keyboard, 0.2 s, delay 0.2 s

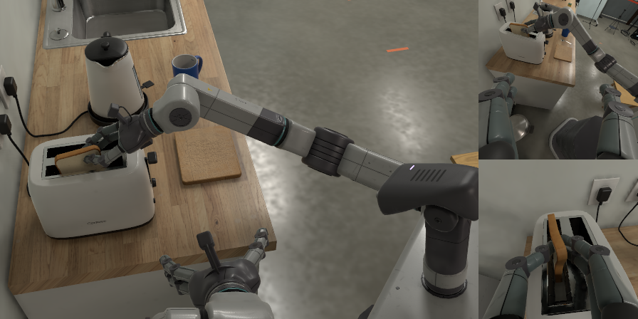R -324 812 792, -87 47 -12, -13 0 99, 2, tips 0 -10 145, 12 9 146, -12 9 146. L -34 654 434, -15 54 83, 94 -17 29, 126, tips 0 75 145, 12 -74 147, -12 -74 147. Camera 1029, 0 72 69, 100 0 0

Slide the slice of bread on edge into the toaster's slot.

R> z38 thumb 0 -22 1 index 0 20 1 middle 0 20 1
